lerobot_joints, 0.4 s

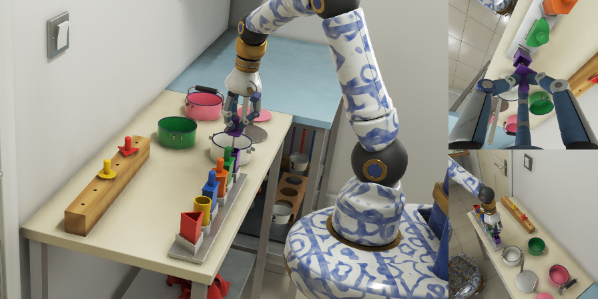R joints 29 21 -38 108 18 52 -53, 284 -377 169, 5 -5 -100, 93 -37 7, 10, tips 0 -13 147, 12 7 147, -11 6 146. Torso joints 508. Base. Camera 612 1194 885, -17 -88 -44, -98 14 10
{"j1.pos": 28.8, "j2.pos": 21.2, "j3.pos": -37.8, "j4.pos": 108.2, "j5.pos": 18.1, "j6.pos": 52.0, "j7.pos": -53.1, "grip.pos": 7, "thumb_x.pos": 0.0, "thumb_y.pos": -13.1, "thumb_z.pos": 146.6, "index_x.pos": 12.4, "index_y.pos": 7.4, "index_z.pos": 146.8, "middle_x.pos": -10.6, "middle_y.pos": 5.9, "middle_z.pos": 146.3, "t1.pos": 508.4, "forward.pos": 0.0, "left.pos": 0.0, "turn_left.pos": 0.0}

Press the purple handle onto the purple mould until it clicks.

{"j1.pos": 31.1, "j2.pos": 25.0, "j3.pos": -35.4, "j4.pos": 110.5, "j5.pos": 21.6, "j6.pos": 46.8, "j7.pos": -56.1, "grip.pos": 0, "thumb_x.pos": 0.0, "thumb_y.pos": -2.9, "thumb_z.pos": 141.6, "index_x.pos": 0.2, "index_y.pos": -1.6, "index_z.pos": 139.5, "middle_x.pos": 1.4, "middle_y.pos": 0.5, "middle_z.pos": 140.1, "t1.pos": 508.4, "forward.pos": 0.0, "left.pos": 0.2, "turn_left.pos": 0.0}
